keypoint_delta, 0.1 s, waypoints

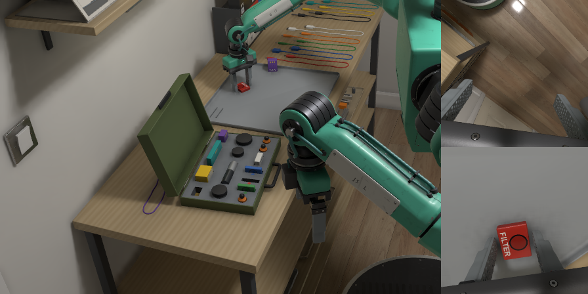R -35 1099 1871, 0 100 0, -84 0 -54, 48. L 86 774 840, 1 100 0, 14 0 -99, 110. Base. Camera 1118, -6 59 81, 99 10 0

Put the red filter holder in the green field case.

R499486500500500500500500500 L500500500498500501502500501 B500500500
